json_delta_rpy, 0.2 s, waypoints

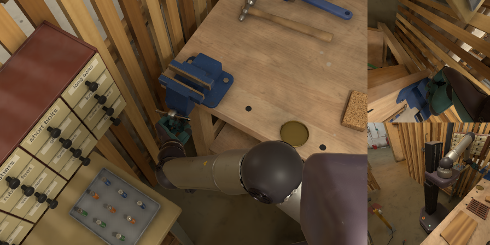R 185 627 72, 96 4 -27, -18 82 -54, 0, tips 21 44 80, 17 54 126, 6 44 75, -10 40 67, -22 39 60. Camera -142 266 1098, 28 32 -91, 55 -82 -12

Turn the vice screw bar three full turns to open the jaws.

{"arm": {"position": {"x": -0.4, "y": 35.1, "z": 35.0}, "rotation": {"roll": 0.6, "pitch": 0.0, "yaw": -0.6}, "thumb": {"thumb_x": 0.3, "thumb_y": 0.3, "thumb_z": 0.2}, "index": {"index_x": 0.9, "index_y": -10.3, "index_z": -3.4}, "middle": {"middle_x": -0.1, "middle_y": -0.1, "middle_z": 0.8}, "ring": {"ring_x": 0.0, "ring_y": 0.0, "ring_z": -0.1}, "little": {"little_x": 0.1, "little_y": 0.0, "little_z": -0.1}}}
